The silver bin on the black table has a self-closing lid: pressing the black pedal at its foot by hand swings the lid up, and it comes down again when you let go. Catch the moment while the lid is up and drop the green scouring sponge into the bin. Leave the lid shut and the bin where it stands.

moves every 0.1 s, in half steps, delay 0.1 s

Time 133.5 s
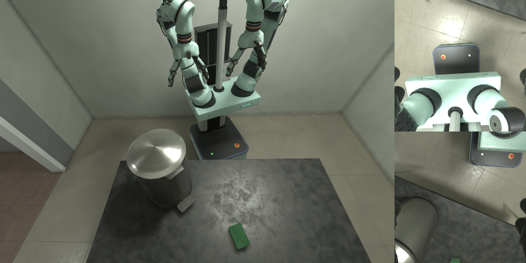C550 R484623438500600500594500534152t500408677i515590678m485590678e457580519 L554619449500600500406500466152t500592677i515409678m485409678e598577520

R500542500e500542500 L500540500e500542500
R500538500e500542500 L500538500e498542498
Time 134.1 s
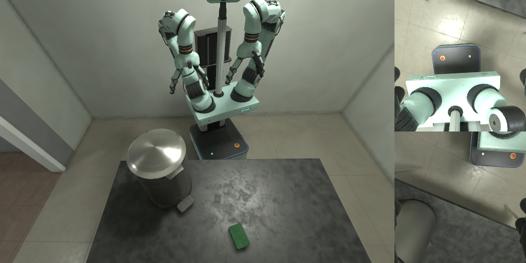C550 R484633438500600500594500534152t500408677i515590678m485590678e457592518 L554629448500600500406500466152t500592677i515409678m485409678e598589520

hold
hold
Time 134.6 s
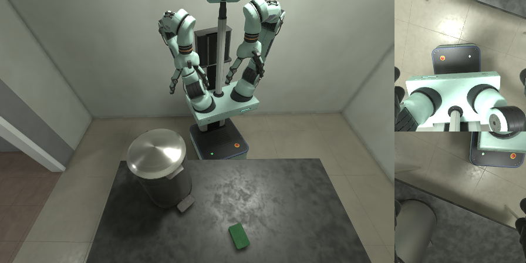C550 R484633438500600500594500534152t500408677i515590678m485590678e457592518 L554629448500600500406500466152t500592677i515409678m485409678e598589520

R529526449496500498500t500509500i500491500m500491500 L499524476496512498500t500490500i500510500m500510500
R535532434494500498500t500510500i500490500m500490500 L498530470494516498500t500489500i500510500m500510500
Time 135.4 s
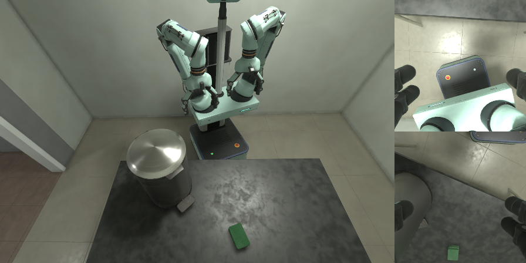C550 R498645412503600491594500533121t500426677i515569678m485569678e458591496 L553642436501600490401500489120t500574677i515431678m485431678e598590516

R543544412488502495500t500497500i500498500m500498500 L496546454488526497500t500492500i500511500m500511500
R541542412488500495500t500499500 L496548454488524499500t500492500i500511500m500511500
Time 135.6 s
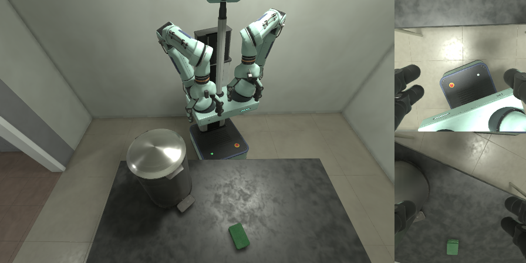C550 R502650403504599489594500533117t500429677i515569678m485569678e460592488 L553647430502599486400501498110t500570677i515437678m485437678e598591514

R537544410488500497500t500503500i500499500m500499500 L498548454488524499500t500492500i500511500m500511500
R535546410488500497500t500513501i500492501m500492501 L498548454488526497500t500491500i500512500m500512500
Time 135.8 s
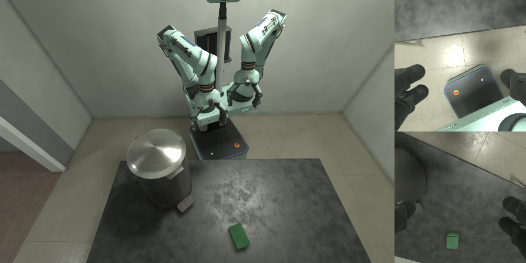C550 R508656391506599484595500533116t500428677i515566678m485566678e461593480 L552654424501598481401503510096t500564677i515445678m485445678e598591512

R533546410488500495500t500502500i500501500m500501500 L498548454488526497500t500491500i500512500m500512500
R531546409488500495500t500499499 L496548454488524497500t500491500i500512500m500512500
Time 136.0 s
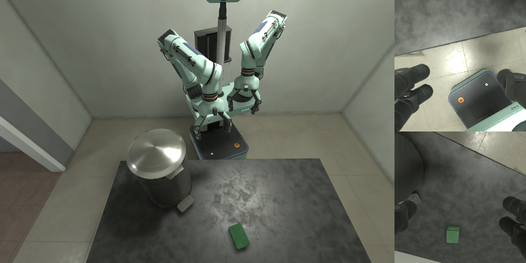C550 R512661382506598481595500532111t500432678i515565678m485565678e463595472 L552659419500597477402504519085t500560677i515452678m485452678e598592510

R529548407488500495500 L496546454488524499500t500491500i500512500m500512500
R527548407488500495500 L498546454488526499500t500490500i500512500m500512500
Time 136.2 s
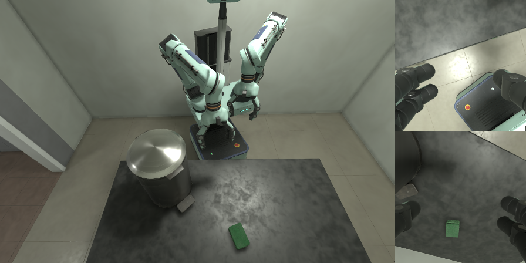C550 R515666372508597478595500532109t500433677i515565679m485565679e465598464 L551664414498596474404506528073t500554677i515459678m485459678e598593508

R523550407488500495500 L498548454488526497500t500489500i500512500m500512500
R521550407488500497500e513538435 L498548454488524497500t500489500i500512500m500512500
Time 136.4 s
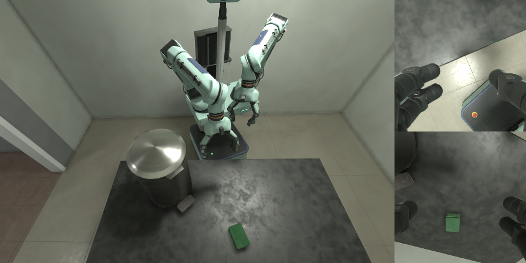C550 R518671362509596474595500532113t500431677i515567678m485567678e467601457 L551669408496595470407508537060t500549677i515466678m485466678e599594505

R519550407488500497500e513542435 L498548454488524497500t500489500i500512500m500512500
R521550407488500495500e517544437 L498548454488526497500t500489500i500512500m500512500
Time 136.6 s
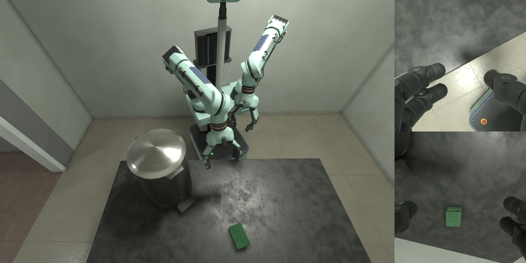C550 R520675355510595472595500532114t500431677i515567678m485567678e469606449 L551673405495594467410510543050t500543677i515471678m485471678e599595502

R519554409488500495500e521548441 L498548454488526499500t500488499i500511499m500511499
R519556411488502497500e521552441 L496548454488526499500t500488499i500506499m500506499
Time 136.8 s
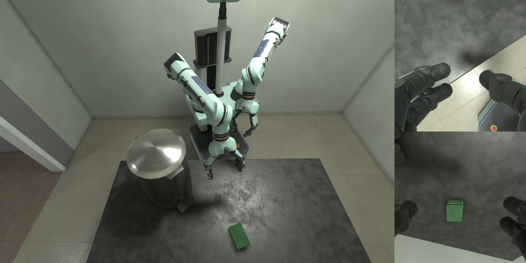C550 R522680345511594469595500532114t500431677i515567678m485567678e471610442 L551678399493593464415513551037t500537677i515478679m485478679e599597499

R518560413488502497500e521554443 L498548452488524497500t500488500i500504500m500504500
R518562415488500497500 L498548454488524497500t500488500i500502500m500502500
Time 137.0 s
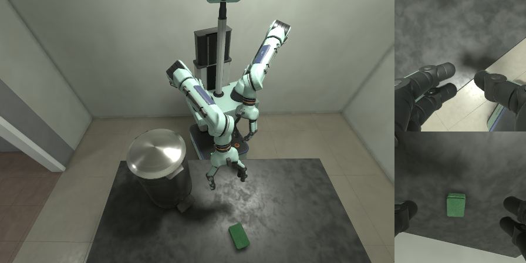C550 R524686335512593466595500532114t500431677i515567678m485567678e474616435 L550683394490592461420516558023t500530677i515484678m485484678e600599495

R518568419488500495500 L498546456488524499500t500498500i500501500m500501500
R522570423488500495500 L498544456488524499500t500494497i500506498m500506498
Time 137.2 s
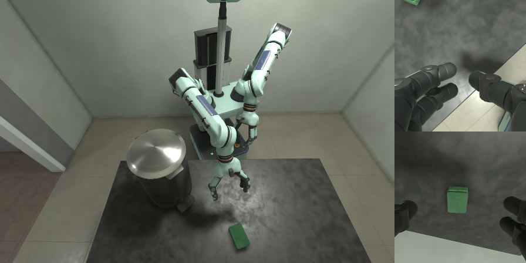C550 R527695324513591462595500532114t500431677i515567678m485567678e477622429 L550690388487590458428520566012t500521677i515486678m485486678e601601491

R520572429488500497500 L500542460490522497500t500498500i500501500m500501500
R519570435488500497500 L498536466492518498500t500496500
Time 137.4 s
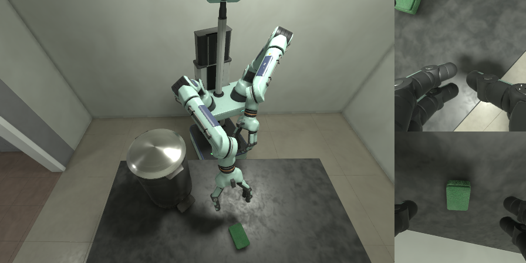C550 R529702316514590459595499532114t500431677i515567678m485567678e480629423 L549695383483588456434523571010t500520676i515487678m485487678e602604487

R517562447490502497500 L499528472492514500500
R512552457492502498500 L499524476494512500500i500501500m500501500
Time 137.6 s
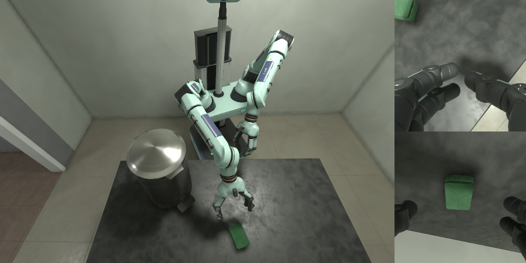C550 R532710309515588455595500532114t500431677i515567678m485567678e483636419 L549699379481587455439526575006t500517676i515489678m485489678e603607483

R510538468492500498500 L501518482496510500500t500492497i500506498m500506498
R505528478 L499514488496508500500t500498500i500499500m500499500
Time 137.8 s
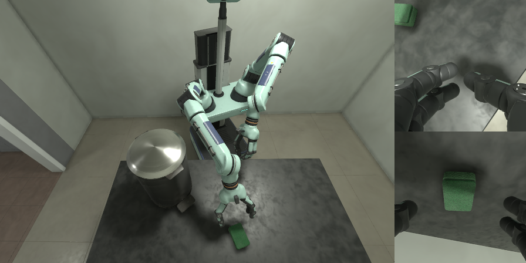C550 R533715304516587453595500531114t500431677i515567678m485567678e485641416 L549701376479586454443528577005t500516676i515488678m485488678e604609481

R503514490
R502504496
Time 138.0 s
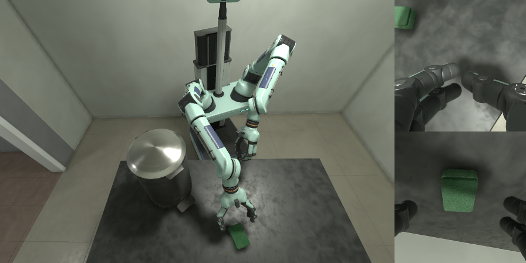C550 R534719301516586452595500531114t500431677i515567678m485567678e486644414 L549703375478586453445529579000t500512675i515491677m485491677e604610479

hold
L500500500
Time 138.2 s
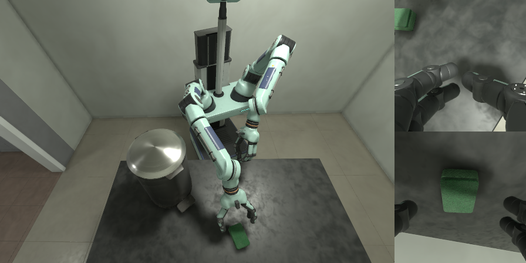C550 R534719301516586452595500531114t500431677i515567678m485567678e486645414 L549703375477585453446529579003t500513676i515488678m485488678e604610479

R500502500t500503500i500499500m500499500
R500512494t500507500i500495500m500495500
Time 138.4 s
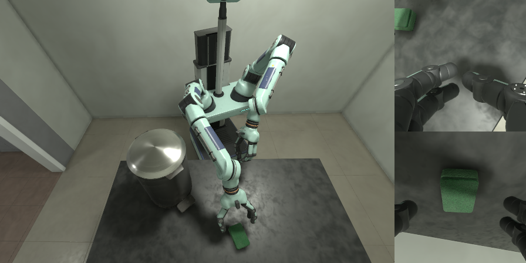C550 R534719301516586451595500531114t500431677i515567678m485567678e486645414 L549703375477585453446529579004t500514676i515488678m485488678e604610479

R503524488500498500500t500510500i500492500m500492500
R505540482t500510500i500489500m500489500
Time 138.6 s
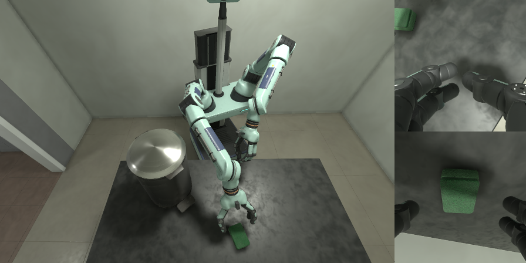C550 R534721300516586451595500531107t500435677i515565678m485565678e486646414 L549703375477585453446529579004t500514676i515488678m485488678e604610479

R507548478498498500500t500508500i500488500m500488500
R507550478i500488500m500488500
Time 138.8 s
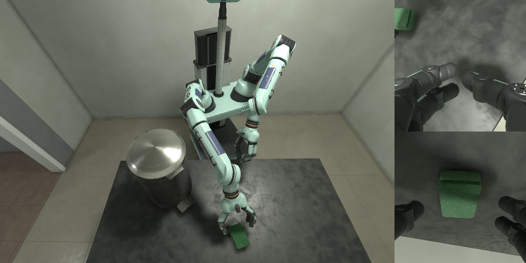C550 R535726298517586452595500532095t500441677i515558678m485558678e487649412 L549703375478585453446529579004t500514676i515488678m485488678e604610479

R507546478t500504500i500488500m500488500
R505536482t500505500i500488500m500488500
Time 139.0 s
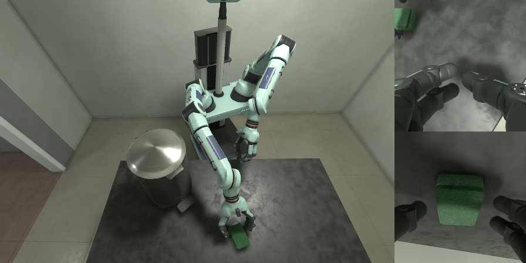C550 R536730296517586451595500533087t500444677i515553678m485553678e489654410 L549703375478585453446529579004t500514676i515488678m485488678e604610479

R505524488500500500500t500507500i500488500m500488500
R502510494t500508500i500488500m500488500
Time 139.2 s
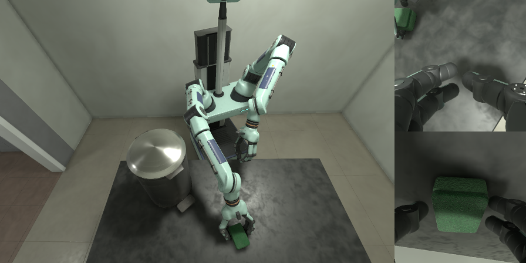C550 R536735294517586451595500533075t500447677i515545678m485545678e491659409 L549703375478585453446529579004t500514676i515488678m485488678e604610479

Rt500510500i500488500m500488500
Rt500511500i500495500m500495500
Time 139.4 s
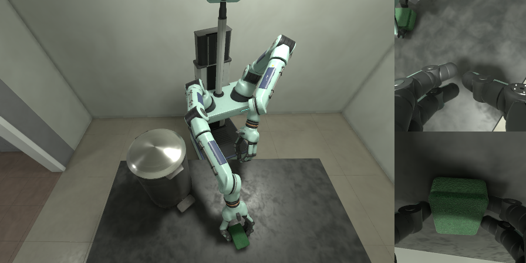C550 R537735293517586451594500533067t500450677i515540678m485539678e492661408 L549703375478585453446529579004t500514676i515488678m485488678e604610479

Rt500512500i500495500m500495500
Rt500512500i500496500
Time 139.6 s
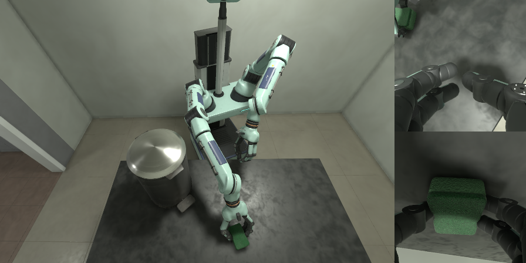C550 R537735293517586451595500533057t500455677i515535678m485534678e492660408 L549703375477585453446529579004t500514676i515488678m485488678e604610479

Rt500502499i500496499m500496499
Rt500504499i500492499m500492499
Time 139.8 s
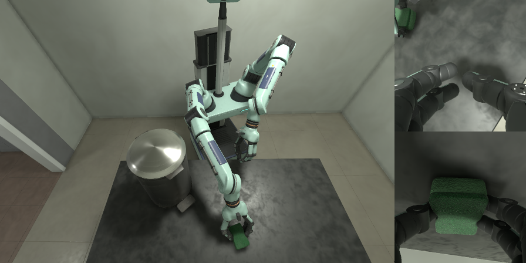C550 R536735293517586451595500533051t500461677i515535679m485534679e492660408 L549703375477585453446529579004t500514676i515488678m485488678e604610479

Rt500507498i500489498m500490498
hold
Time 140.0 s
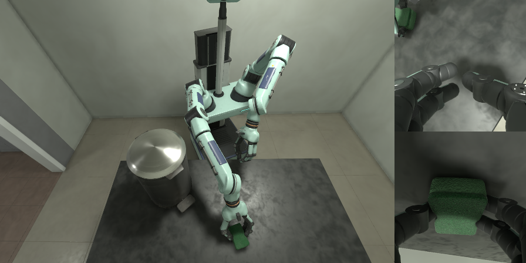C550 R537735293517586451595500533050t500460677i515533678m485532678e492660408 L549703375477585453446529579004t500514676i515488678m485488678e604610479

hold
Rt500508499i500493499m500494499
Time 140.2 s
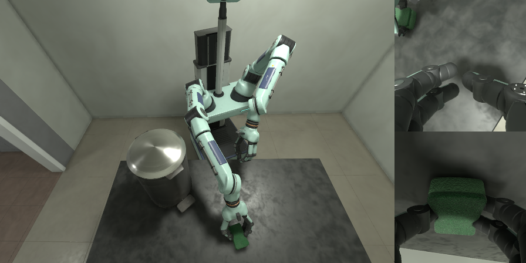C550 R537735293517586451595500533046t500462676i515531678m485529678e492660408 L549703375477585453446529579004t500514676i515488678m485488678e604610479

R500498500m500494499
R500486504498506500500i500493499m500494499
R498468508498512502500t500507498i500493498m500494499
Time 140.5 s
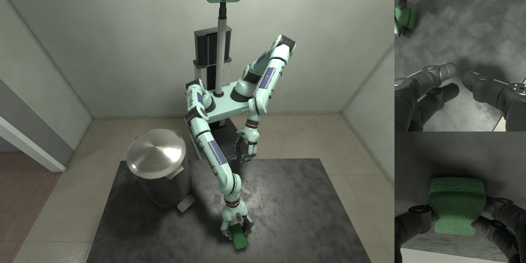C550 R536735293517586451595500532042t500464676i515529678m485527678e492660408 L549703375477585453446529579004t500514676i515488678m485488678e604610479

R497446512496520504500m500494499
R493432516496526504500t500506499i500494499m500495499 L500500500
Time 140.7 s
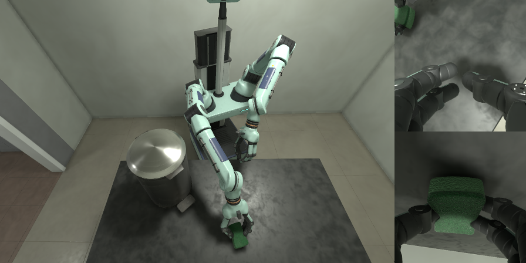C550 R536731294513585449596501527041t500464676i515528678m485526678e492657409 L549703375477585453446529579004t500514676i515488678m485488678e604610479

R493422522494532504500t500505499i500495499m500496499 L492502494498502502500
R491418526494534504500t500504499i500496499m500497499 L483502489496504502500
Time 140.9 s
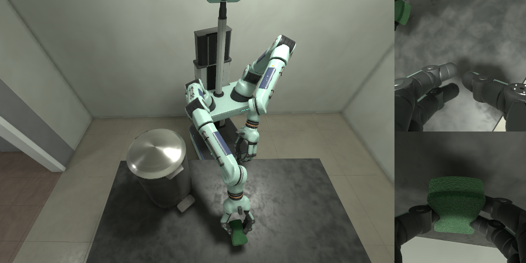C550 R535723296507584447599502517040t500464676i515528678m485525678e494650412 L549703374477585453446529579004t500514676i515488678m485488678e604610479

R488416529494536504500t500504499i500496499e522436535 L471506483494506504500
R484418533494536506500t500503500m500498500 L461508476494506506500
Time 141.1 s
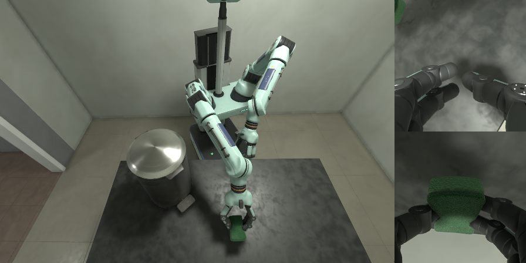C550 R534714299499583444600504504041t500464676i515528678m485526678e496642416 L546704373476584452447530579004t500514676i515488678m485488678e604611478

R484422537494536506500 L451512470492508508500
R484424541494536506500t500505499m500497499 L446512465488510507500
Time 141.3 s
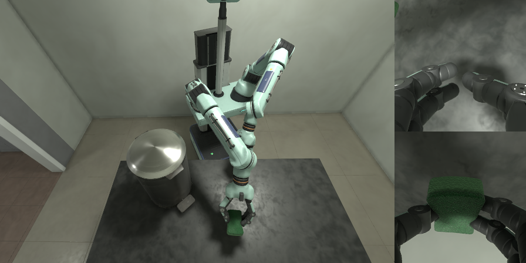C550 R532706302490581442599505490042t500462677i515528678m485526678e498635420 L542705370473583451448531580004t500514676i515488678m485487678e603613476

R480424545496536506500 L442512463488510509500
R478426547496536504500m500496499 L436512461488512509500
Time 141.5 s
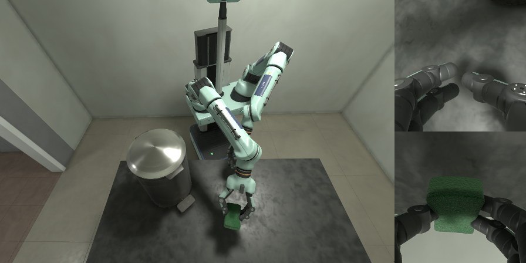C550 R530700306484580442598506481043t500462677i515528678m485527678e501630424 L537706367470580449450532580004t500514676i515487678m485487678e601616473

R479430551494536504500 L438514459488512509500
R477430553494536506500t500506499 L438514459486510509500
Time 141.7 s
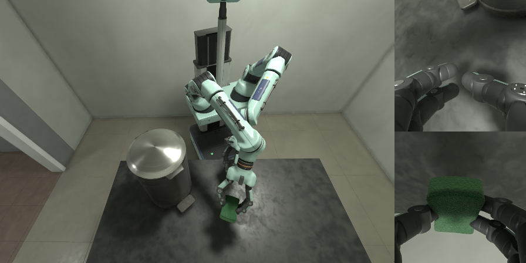C550 R527690312473578443593506465042t500463677i515528678m485526678e503625428 L529707362464576447453534581004t500514676i515487678m485487678e599619469

R477432553496536506500 L436512461485510511500
R475434553496536506500 L436512461487512511500
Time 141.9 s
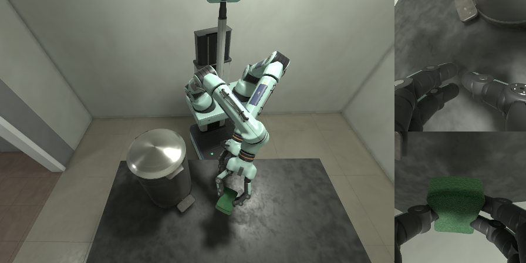C550 R525684316467576445589506456042t500463677i515528678m485526678e505620432 L524709358460574445454536581004t500514676i515487678m485487678e597624465

R475434555496536506500 L440514457488512509500
R475434557496536506500t500505499 L440514457486512509500
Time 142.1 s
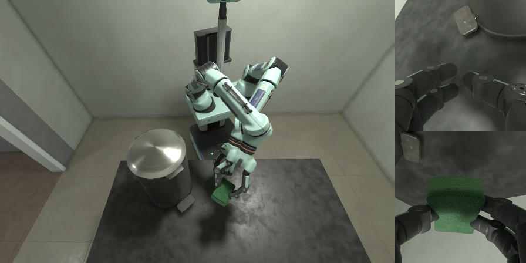C550 R521675324457574449581507442042t500463677i515528678m485526678e507617436 L515710353454569444457538582004t500514676i515487678m485487678e595629461

R473436557494536506500m500497499 L440514457486510509500
R473438557494536506500 L440512455487510511500
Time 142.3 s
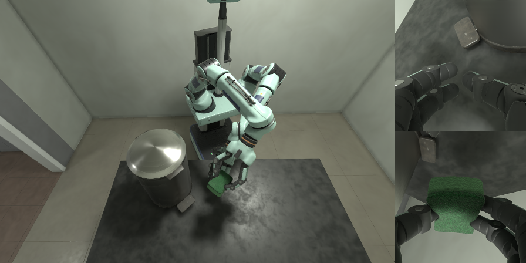C550 R518668330450573453573506432042t500463677i515528678m485526678e509614439 L508711348450564442459541582004t500514676i515487678m485487678e593635457

R473440559496538506500 L444510457488510509500
R473442561496538506500 L448510457488510509500
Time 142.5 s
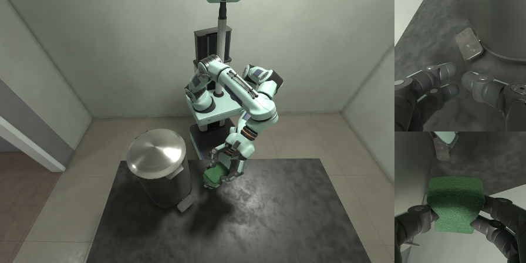C550 R515661336443571458563505423042t500463677i515528678m485526678e511612442 L502713344445560442461543581004t500514676i515487678m485487678e591643453

R473444561496536506500 L454508462490510509500
R471444561496536506500 L462510464490508507500
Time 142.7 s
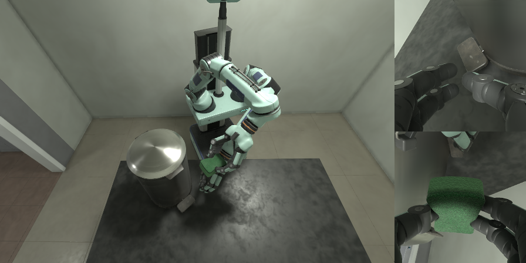C550 R512657341438569463555504416042t500463677i515528678m485526678e513611445 L497713340442557442462545581004t500514676i515487678m485487678e589650449

R471446559496534504500 L467506470492506506500
R473450557496532504500e509496510 L471506477494506506500
